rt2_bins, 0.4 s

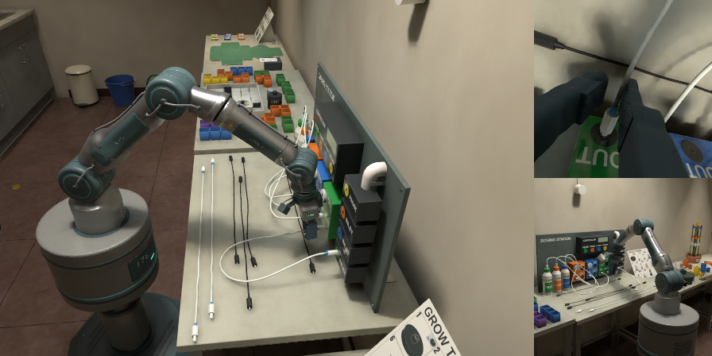R 686 121 66, 10 15 -98, -45 89 8, 18. Base. Camera 821 -759 849, -24 79 -56, 96 30 1

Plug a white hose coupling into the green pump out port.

0 129 127 128 128 127 128 255 128 128 128
